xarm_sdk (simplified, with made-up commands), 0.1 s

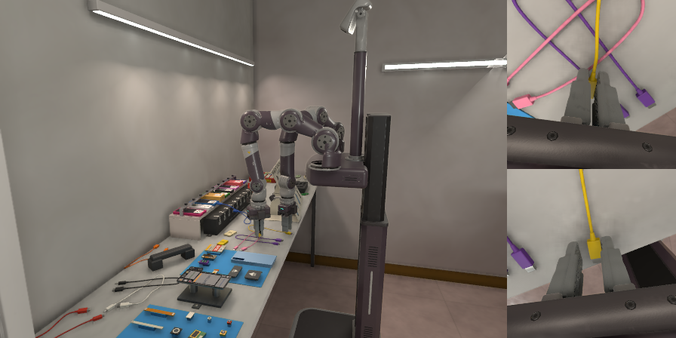R 234 93 830, 0 0 -100, -26 -97 0, 25. L 338 206 839, 0 0 -100, -83 -56 0, 10. Base. Camera -48 1520 1408, 29 -94 -20, -96 -29 -1
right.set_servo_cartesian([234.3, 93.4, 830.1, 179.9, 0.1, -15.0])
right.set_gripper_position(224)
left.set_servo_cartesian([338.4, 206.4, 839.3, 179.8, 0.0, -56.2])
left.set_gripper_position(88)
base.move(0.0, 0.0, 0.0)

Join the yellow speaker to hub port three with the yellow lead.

right.set_servo_cartesian([233.9, 92.3, 816.4, 180.3, 0.5, -15.2])
left.set_servo_cartesian([338.2, 206.3, 839.4, 179.8, 0.0, -56.2])
left.set_gripper_position(3)
base.move(0.1, -0.1, 0.0)
